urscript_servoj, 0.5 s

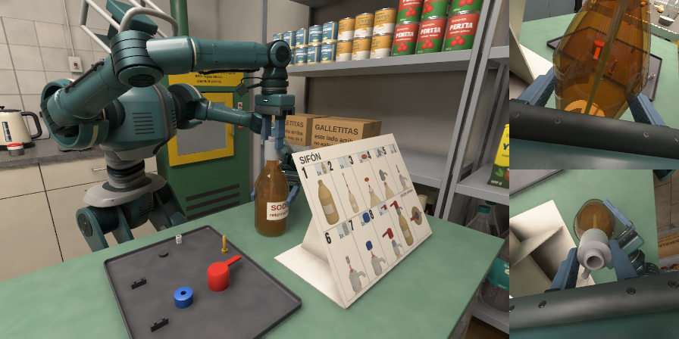R joints 113 5 -103 60 -65 93 -5, 532 -8 253, 1 -1 -100, -85 53 -1, 43. L joints 77 33 -101 76 -6 40 -104, 532 -12 98, 4 -97 -25, -100 -4 -1, 92. Torso joints 393. Base. Camera 783 -618 382, -43 86 -29, 89 45 1
servoj([1.9775, 0.0830, -1.7902, 1.0458, -1.1391, 1.6246, -0.0837]) # right
rq_move(156) # right
servoj([1.3413, 0.5675, -1.7550, 1.3328, -0.1093, 0.6951, -1.8173]) # left
rq_move(41) # left
set_torso([0.393])
set_base([0.000, 0.000, 0.0000])

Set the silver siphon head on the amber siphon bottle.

servoj([2.0258, 0.0635, -1.8976, 1.0359, -1.0344, 1.5769, 1.0177]) # right
rq_move(179) # right
servoj([1.3403, 0.5663, -1.7545, 1.3310, -0.1093, 0.6953, -1.8181]) # left
rq_move(64) # left
set_base([0.000, 0.000, 0.0001])
